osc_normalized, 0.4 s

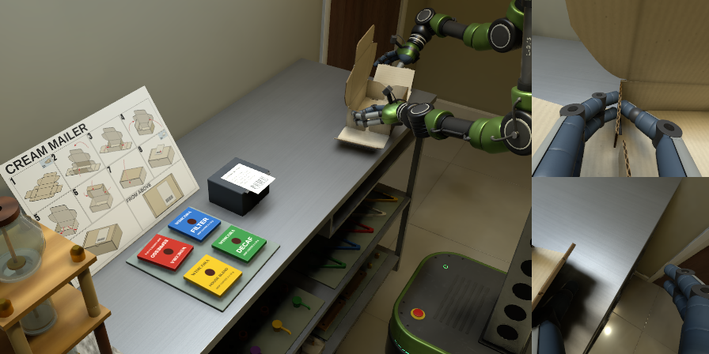R 558 -283 20, 59 32 -74, 55 -83 8, 113, tips 0 -65 146, 12 65 147, -12 66 147. L 473 77 52, 93 8 -35, 9 -100 1, 0, tips 0 5 144, 12 -8 147, -12 -9 146. Base. Camera -122 1429 891, 46 -66 -59, -82 -57 0

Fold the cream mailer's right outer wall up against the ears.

[-0.065, 0.149, 0.120, 0.040, 0.032, -0.123, -0.64, 0.000, 0.024, 0.002, 0.000, -0.031, 0.001, 0.000, -0.023, 0.001, 0.000, 0.000, 0.000, 0.000, 0.000, 0.000, 1.00, 0.000, 0.000, 0.000, 0.000, 0.000, 0.000, 0.000, 0.000, 0.000, 0.000, 0.000, 0.000]
